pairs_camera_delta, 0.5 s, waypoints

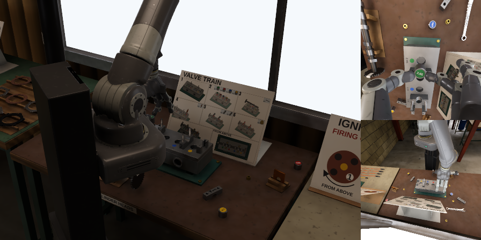R -113 -13 1805, 0 87 50, 52 -42 74, 22, tips 0 -25 158, 30 95 176, 0 20 160, -30 95 176. Base. Camera 1078, 0 -86 -51

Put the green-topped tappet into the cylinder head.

position x=-2 y=+26 z=+19 rotation rx=+0.6 ry=+0.0 rz=-0.1 grip=-15 thumb thumb_x=+0 thumb_y=+4 thumb_z=-2 index index_x=+0 index_y=+0 index_z=+0 middle middle_x=+0 middle_y=-6 middle_z=-3 ring ring_x=+0 ring_y=+0 ring_z=+0 | base forward=+0 left=+0 turn_left=+0.0
